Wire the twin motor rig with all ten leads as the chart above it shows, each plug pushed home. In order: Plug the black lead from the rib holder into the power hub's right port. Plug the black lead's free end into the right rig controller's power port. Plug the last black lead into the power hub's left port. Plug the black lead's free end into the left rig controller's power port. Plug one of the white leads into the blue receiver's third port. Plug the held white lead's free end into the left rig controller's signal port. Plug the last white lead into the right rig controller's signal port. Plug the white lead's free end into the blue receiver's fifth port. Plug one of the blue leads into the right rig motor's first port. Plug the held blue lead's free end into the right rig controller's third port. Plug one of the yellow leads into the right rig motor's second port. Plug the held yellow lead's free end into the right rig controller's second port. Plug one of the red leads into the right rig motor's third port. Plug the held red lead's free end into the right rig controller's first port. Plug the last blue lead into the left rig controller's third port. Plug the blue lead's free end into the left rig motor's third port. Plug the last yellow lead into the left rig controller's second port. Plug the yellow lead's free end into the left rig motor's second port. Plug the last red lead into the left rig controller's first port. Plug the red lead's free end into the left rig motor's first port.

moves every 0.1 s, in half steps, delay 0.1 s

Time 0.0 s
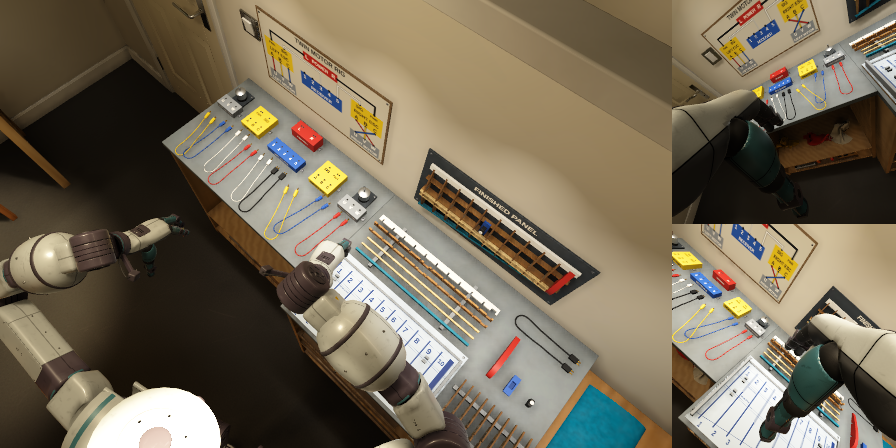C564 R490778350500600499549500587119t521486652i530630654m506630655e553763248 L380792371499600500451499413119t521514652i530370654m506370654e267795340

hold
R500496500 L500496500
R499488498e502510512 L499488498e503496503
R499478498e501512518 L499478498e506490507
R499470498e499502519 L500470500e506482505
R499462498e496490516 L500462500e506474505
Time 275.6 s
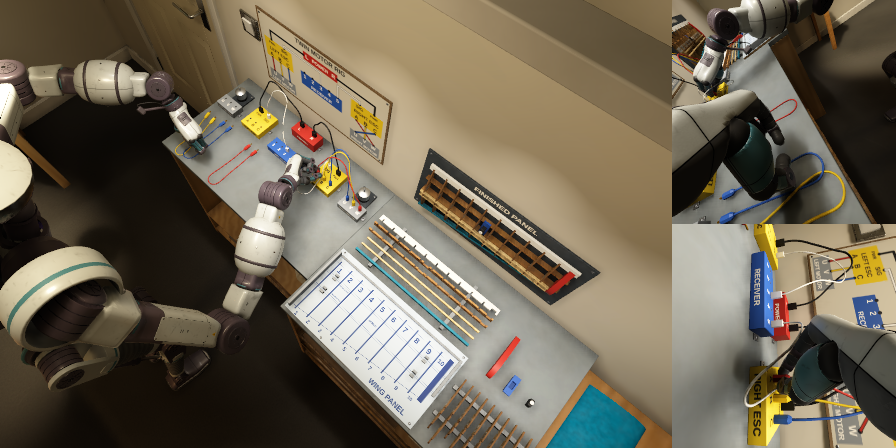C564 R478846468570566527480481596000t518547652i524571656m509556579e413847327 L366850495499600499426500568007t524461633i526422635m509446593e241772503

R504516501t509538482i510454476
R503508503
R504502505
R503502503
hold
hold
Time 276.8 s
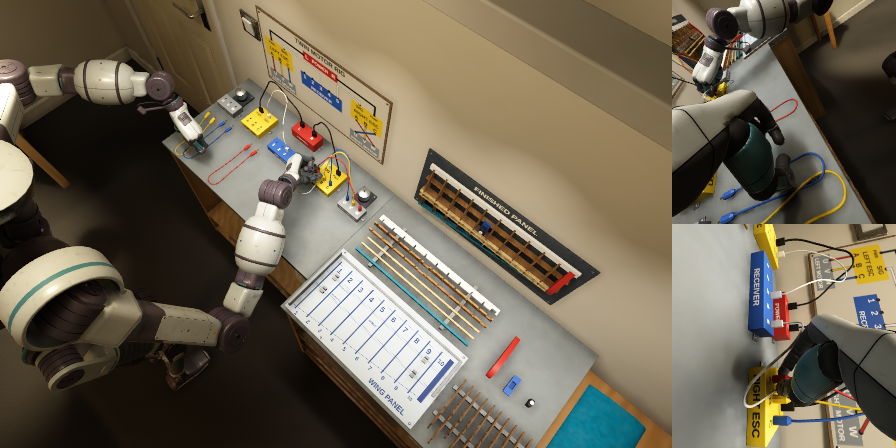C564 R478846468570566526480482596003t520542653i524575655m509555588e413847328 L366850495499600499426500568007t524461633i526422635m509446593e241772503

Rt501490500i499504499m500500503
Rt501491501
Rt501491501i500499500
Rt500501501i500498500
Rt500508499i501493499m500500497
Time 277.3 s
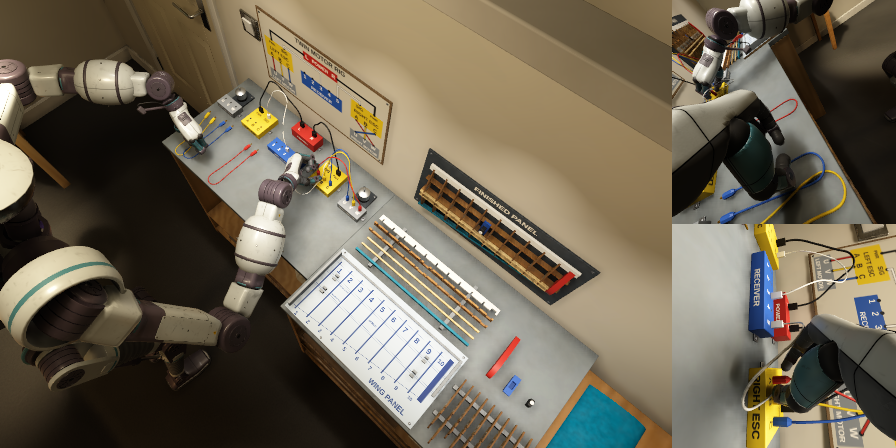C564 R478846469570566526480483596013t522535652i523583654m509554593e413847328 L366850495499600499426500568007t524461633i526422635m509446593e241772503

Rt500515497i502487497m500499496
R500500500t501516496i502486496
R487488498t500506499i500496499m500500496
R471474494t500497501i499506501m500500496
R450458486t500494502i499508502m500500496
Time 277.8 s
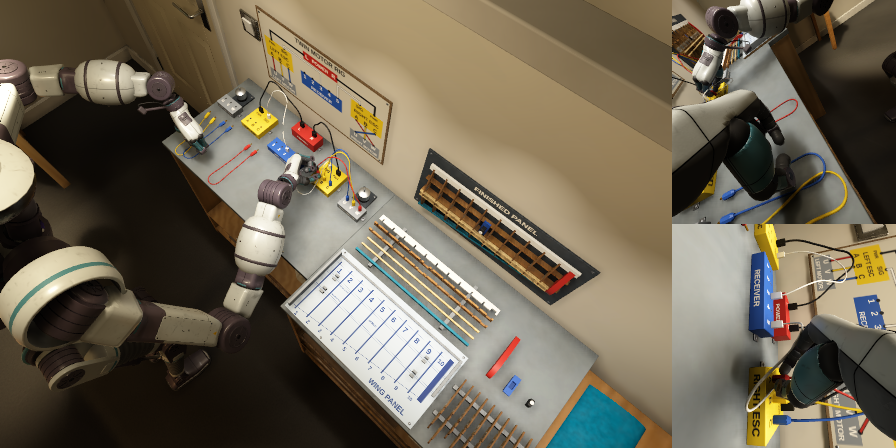C564 R476844468570566526480482596000t522545651i524574653m509554587e413848327 L366850495499600499426500568007t524461633i526422635m509446593e241772503

R436450475t499490502m500500506
R428444463500498500500t499491501i499504501
R422440455500494500500e488510472
R415440461498484499500e502502470
R413438474498476499500
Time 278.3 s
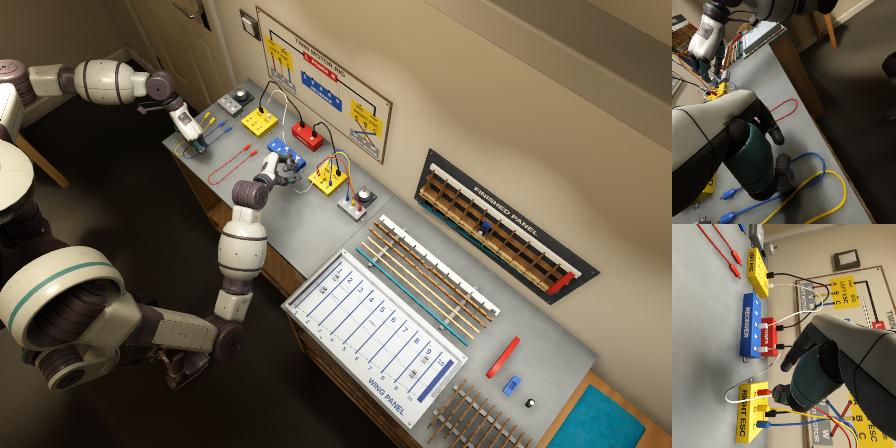C564 R456829459569566531474483595013t521534653i523581654m509554593e409850321 L366850495499600499426500568007t524461633i526422635m509446593e241772503

R417438487498468499500
R419446495498462501500
R423448500498460501500
R423450502496460501500
R428450503496462499500
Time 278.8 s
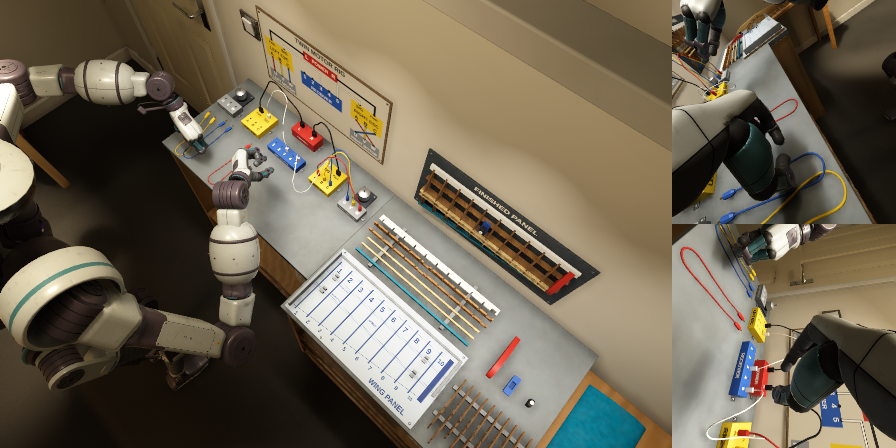C564 R433814458557566550445485582013t521534653i523581655m509554593e421842318 L366850495499600499426500568007t524461633i526422635m509446593e241772503

R434454503498464499500
R447464503498470501500e527478515
R463474503499480502500e517486514
R482486501499490502500e511492509
hold
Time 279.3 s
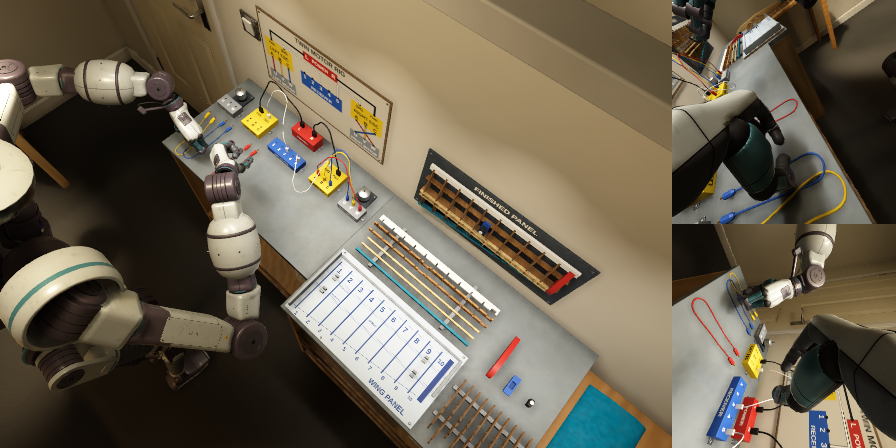C564 R420805458545566560428486569013t521534653i523582655m509554593e428837321 L366850495499600499426500568007t524461633i526422635m509446593e241772503

R500500500500498500500
hold
hold
L499516502
L498532507502500499500
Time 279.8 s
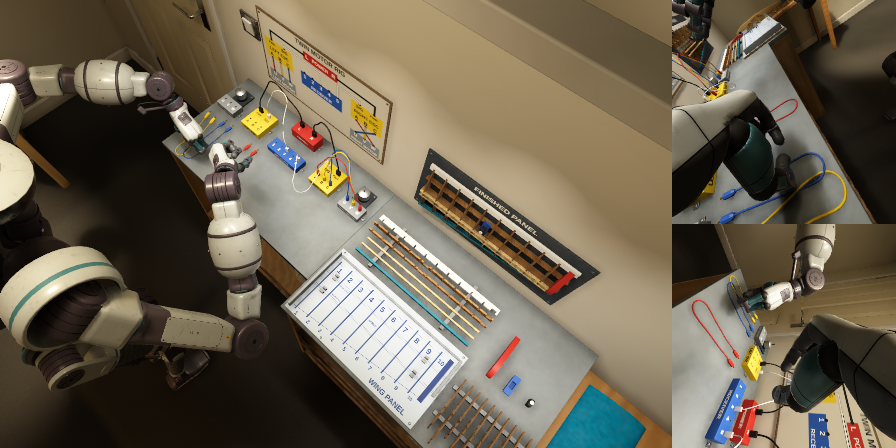C564 R420805458544566560428486568013t521534653i523582655m509554593e428837321 L366851495499600499426500568007t524461633i526422635m509446593e241773503

L497542509
L497542509
L497536505499498498500
L501524502
R500500500 L500512500
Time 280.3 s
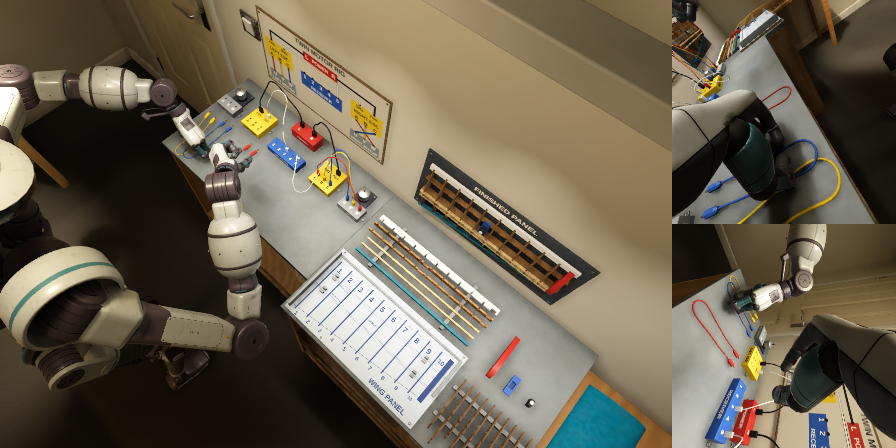C564 R420805458544566560428486568013t521534653i523582655m509554593e428837321 L366860497500600500426500567007t524461633i526423635m509446593e242777502

hold
Lt500499500
hold
Lt500498500i500500501
Lt500495500i501504501
hold
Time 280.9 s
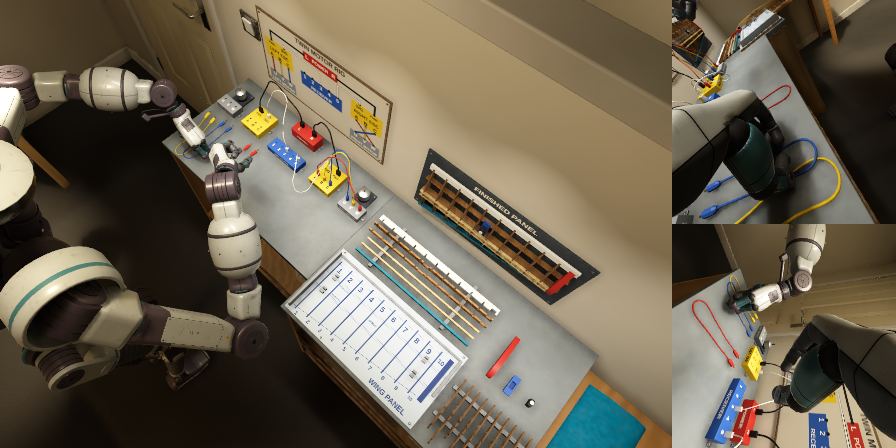C564 R420805458544566560428486568013t521534653i523582655m509554593e428837321 L366860497500600500426500567005t524460633i526423634m509446593e242777502

Lt500496500i500504501
Lt500497500i500504501
Li500504501
Lt500497500i500504501
Lt500497500i500504501
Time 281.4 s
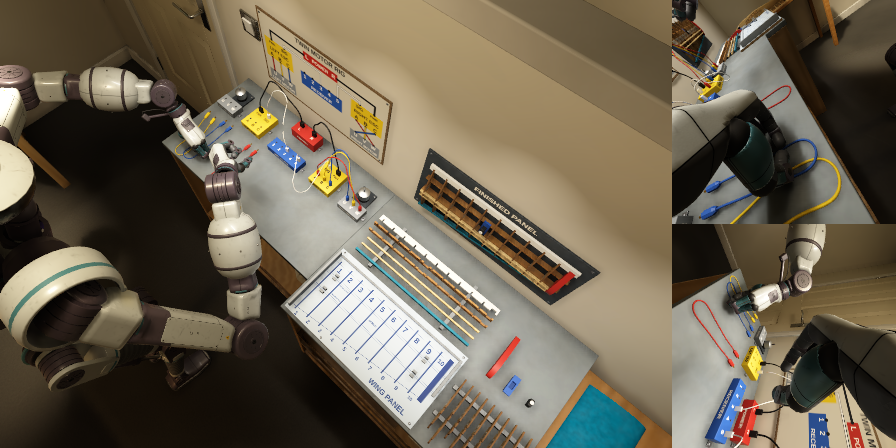C564 R420805458544566560428486568013t521534653i523582655m509554593e428837321 L366860497500600500426500567000t524455633i527430635m509446593e242777502

Lt500496500i501504501
Lt500496500i501504501
Lt500496500i501504500
Lt500496500i500504500
Lt500498500i500501500
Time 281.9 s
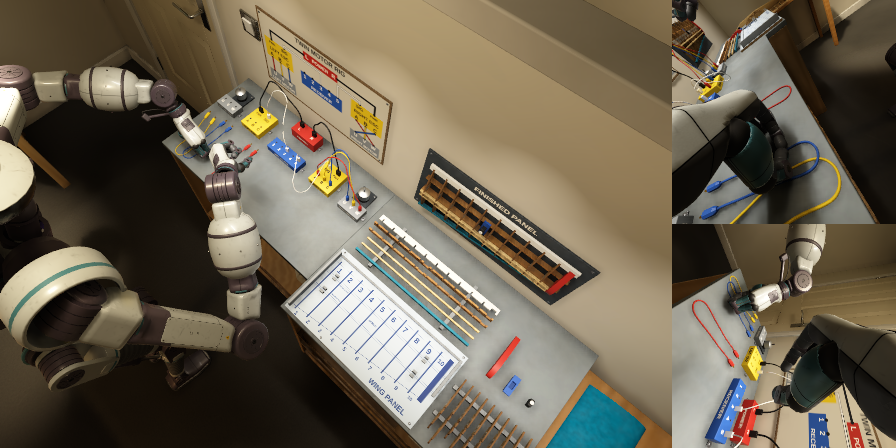C564 R420805458544566560428486568013t521534653i523582655m509554593e428837321 L366860497500600500426500567000t524451634i528434636m509446593e242777502

Lt500498498i500502499m500500499
Lt500496497i500504498m500500496
hold
Lm500500496
Lm500500496
Lm500500496
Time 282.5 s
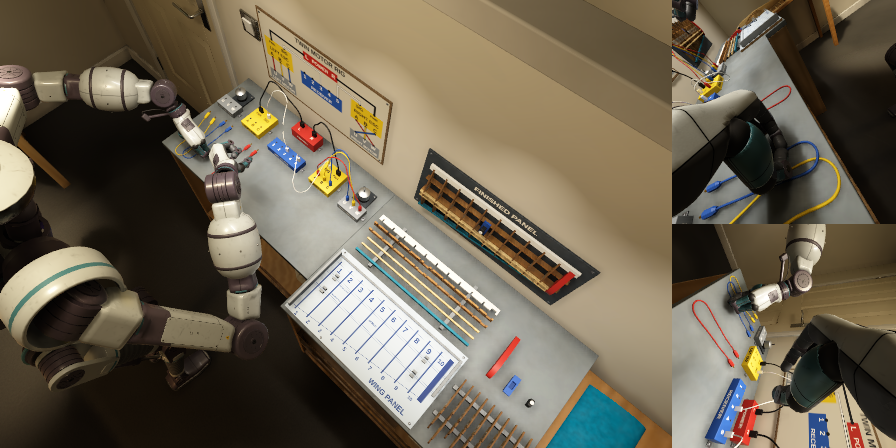C564 R420805458544566560428486568013t521534653i523582655m509554593e428837321 L366860497500600500426500567000t524451633i528434635m509446587e242777502

Lt501494497i501505498m500500496
Lt502490495i502509496m500500496
L498504501t502486492i503513493
L498498501t502485492m500499497
L498490501m500499497
